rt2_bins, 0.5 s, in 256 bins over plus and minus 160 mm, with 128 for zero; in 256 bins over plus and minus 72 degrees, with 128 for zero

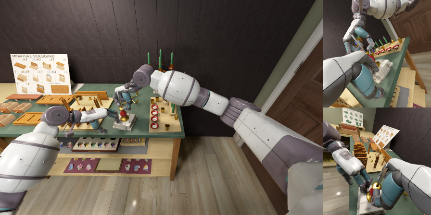R 800 -46 122, -10 27 -96, 87 48 4, 14, tips 24 32 134, 27 77 136, 9 56 78. L 769 40 44, 11 -31 -94, -30 90 -33, 61, tips 22 -17 153, 30 -99 155, 5 -99 154. Base. Head -24 40. Camera 218 -35 565, 70 -32 -64, -41 -91 0

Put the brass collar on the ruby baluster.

0 128 128 128 128 128 128 217 128 125 129 127 135 130 128 128 128 128 128 128 128 128 128 127 128 128 128 128 128 128 129 128 129 128 128 128 128 128
